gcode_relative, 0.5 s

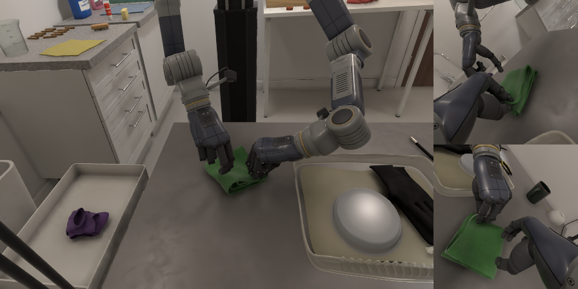R 541 -9 820, -1 0 -100, 85 53 -1, 42, tips 15 19 124, 24 75 126, 6 75 125, -10 40 66, -21 39 60. L 542 83 787, 0 -36 -93, 15 92 -35, 0, tips 15 -39 125, 24 -49 125, 6 -47 125, -10 -43 56, -22 -42 51. Base. Camera 1062 78 1267, -79 -14 -60, -11 99 -8

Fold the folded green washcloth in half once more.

T1 G91 G1 X9.9 Y3.3 Z0.9 A-0.1 B-0.2 C-8.1 S41.3
